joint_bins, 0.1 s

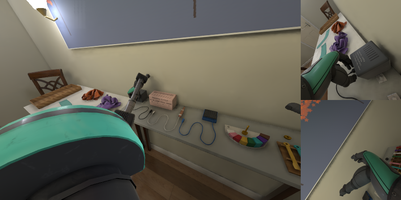R joints 23 16 -37 140 -20 -51 126, 466 25 1153, 51 85 16, 85 -52 4, 96, tips 15 -12 123, 21 106 124, 4 106 125, -13 107 122, -28 104 102. L joints 38 45 24 60 -14 -95 69, 384 753 868, 2 1 -100, 43 -90 0, 22, tips 15 -28 124, 24 -65 125, 6 -65 125, -10 -40 66, -22 -40 57. Torso joints 229. Base. Head 56 28. Camera 115 75 1301, 43 73 -54, 82 -57 -12

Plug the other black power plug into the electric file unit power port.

128 128 128 128 128 128 128 255 128 128 128 128 128 128 128 128 128 128 128 128 128 128 128 124 127 131 137 129 124 127 55 128 128 128 128 128 128 128 128 128 128 128 128 128 128 128 128 128 128 128 128 128
